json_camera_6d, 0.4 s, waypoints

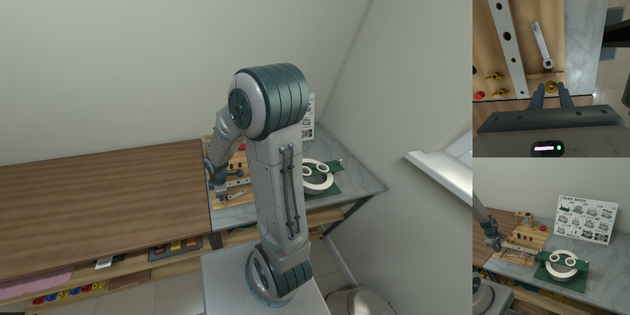R -70 172 717, 0 70 72, 24 69 -68, 27. Base. Head -14 46. Camera 696, 0 -70 -72
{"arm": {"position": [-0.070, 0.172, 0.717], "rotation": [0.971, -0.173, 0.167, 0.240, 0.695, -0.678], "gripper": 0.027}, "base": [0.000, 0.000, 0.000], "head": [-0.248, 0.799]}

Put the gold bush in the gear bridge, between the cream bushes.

{"arm": {"position": [0.006, 0.107, 0.675], "rotation": [0.971, -0.172, 0.168, 0.240, 0.693, -0.680], "gripper": 0.017}, "base": [0.000, 0.000, 0.000], "head": [-0.248, 0.798]}
